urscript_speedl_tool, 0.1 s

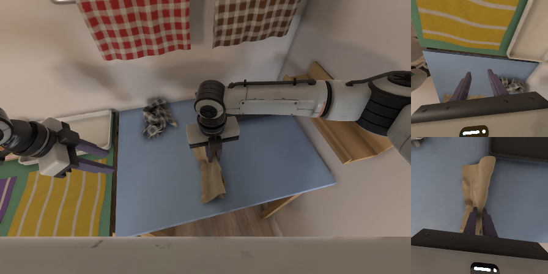R 27 522 274, 6 100 2, 98 -6 17, 15. L -288 475 236, 29 93 21, -51 -4 86, 50. Base. Head 0 56. Camera 574, 0 83 56, 100 0 0

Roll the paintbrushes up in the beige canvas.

speedl(in_tool([-0.002, 0.021, -0.046, -0.12, 0.04, -0.08]), a=5) # right
rq_move(227) # right
speedl(in_tool([0.000, 0.000, 0.000, 0.00, 0.00, 0.00]), a=5) # left
rq_move(156) # left
set_base([0.000, 0.000, 0.00])
set_head([0.00, 0.00])
